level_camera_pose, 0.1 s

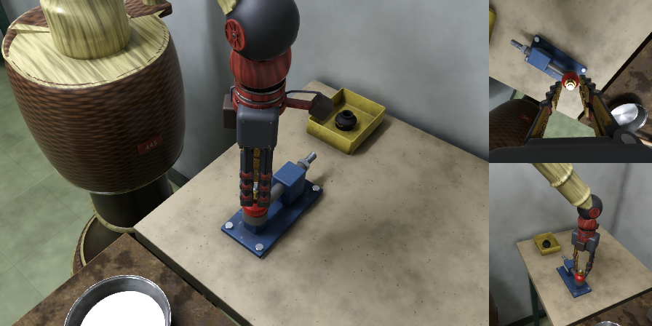R 20 538 456, 0 100 1, -9 1 -100, 40. Camera 665, 0 73 68, 100 0 0
R505635364500600501491501400040

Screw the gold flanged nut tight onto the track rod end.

R505633364500600501492501400040
